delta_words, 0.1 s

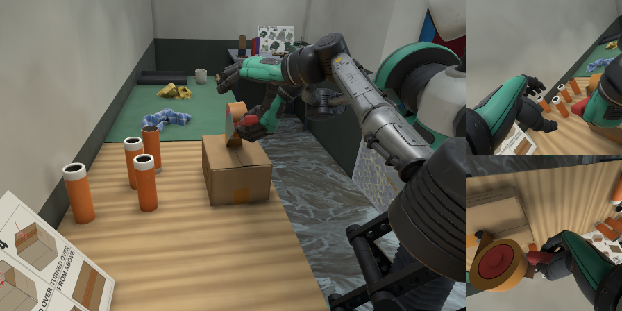R 39 323 792, -83 38 42, 10 82 -56, 16, tips 16 31 124, 22 61 125, 4 64 125, -12 57 120, -27 60 109. L 33 209 664, -34 86 37, 77 48 -42, 77, tips 15 -1 125, 21 -92 125, 4 -93 126, -13 -93 122, -28 -94 107. Base. Camera 599, 2 47 88, 100 -4 0

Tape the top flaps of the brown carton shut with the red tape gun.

R right 9 down 20 near 39 tipaway 5 ccw 1 close 15t509540480i498481492m500490496r501492496l501498499 L left 1 close 15t500497500i500503500m500504500r500503500l500502501
